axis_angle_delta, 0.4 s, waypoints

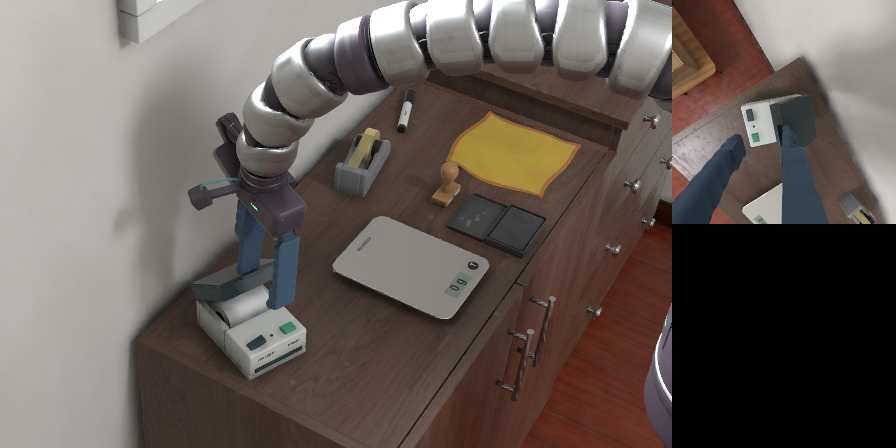R 701 225 143, 13 -4 -99, 92 -37 13, 65. Camera 39 1226 1257, 35 -67 -65, -86 -51 6

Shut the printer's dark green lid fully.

position: -3.1 1.5 -4.8; rotation: 0.35 0.94 0.02 5.3
